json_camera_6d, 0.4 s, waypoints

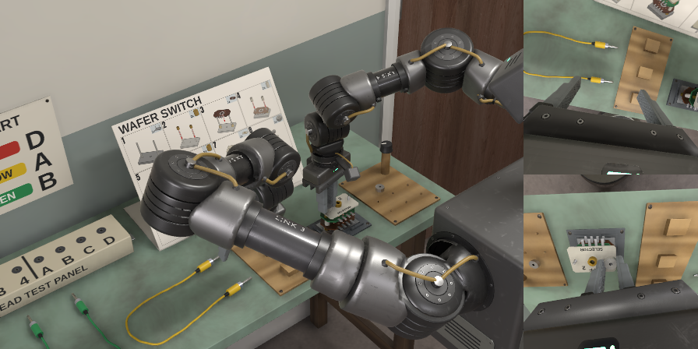R 145 66 1620, 6 80 60, -68 47 -56, 21. L -32 138 1472, -20 55 81, 79 -40 46, 100. Base. Camera 1120, -6 -80 -60
{"right": {"position": [0.145, 0.066, 1.620], "rotation": [0.734, 0.375, -0.566, -0.676, 0.474, -0.564], "gripper": 0.021}, "left": {"position": [-0.032, 0.138, 1.472], "rotation": [-0.574, -0.738, 0.354, 0.794, -0.396, 0.461], "gripper": 0.100}, "base": [0.000, 0.000, 0.000]}

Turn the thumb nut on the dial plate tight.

{"right": {"position": [0.145, 0.065, 1.620], "rotation": [0.760, 0.355, -0.544, -0.647, 0.488, -0.586], "gripper": 0.036}, "left": {"position": [-0.033, 0.137, 1.473], "rotation": [-0.574, -0.738, 0.355, 0.794, -0.396, 0.461], "gripper": 0.100}, "base": [0.000, 0.000, 0.001]}
